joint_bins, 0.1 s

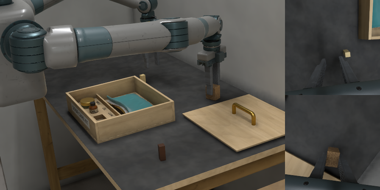R joints 86 7 -100 49 -86 80 -71, 771 -61 38, 0 0 -100, 92 39 -1, 33. L joints 101 37 -114 92 99 -73 -33, 659 244 90, 0 0 -100, -99 -11 0, 42. Torso joints 723. Base. Camera -145 -1510 741, 36 85 -38, 90 -42 -9

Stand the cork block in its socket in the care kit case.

130 129 128 130 129 130 129 59 128 128 128 128 128 128 128 83 128 128 128 128
